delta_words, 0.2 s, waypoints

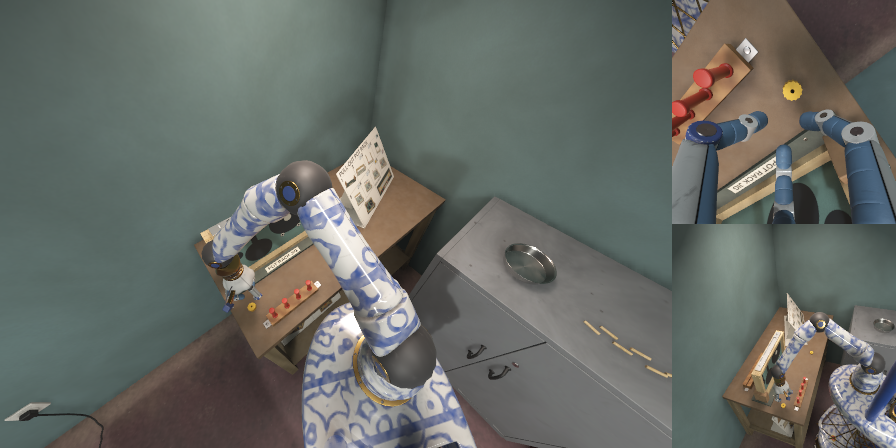R -292 738 294, 1 100 -1, -86 1 52, 38, tips 0 -27 146, 23 14 146, -23 13 146. Base. Camera 835, 0 78 63, 100 0 0

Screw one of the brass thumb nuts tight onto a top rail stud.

R left 8 down 34 near 16 ccw 2 tipleft 1 open 1t500500501i500500500m500500500 B500500500
